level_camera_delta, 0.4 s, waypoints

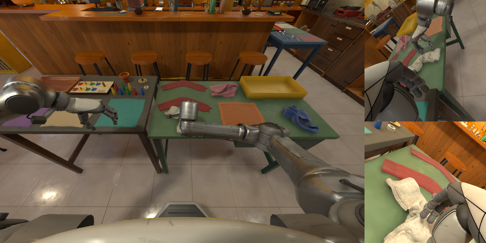R 10 547 471, 0 100 6, -1 -6 100, 48, tips 13 19 134, 25 83 136, 7 83 136, -12 83 131. L -341 416 329, 0 100 0, -87 0 -50, 69, tips 12 -8 134, 25 -94 135, 7 -93 135, -11 -94 131. Base. Head 0 50. Camera 1416, 0 77 64, 100 0 0

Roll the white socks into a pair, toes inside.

R500497477521500500507t499495500i500505500m500505500r500505500 L500500500500500500501t500500500i500500500m500500500r500500500 B500500500
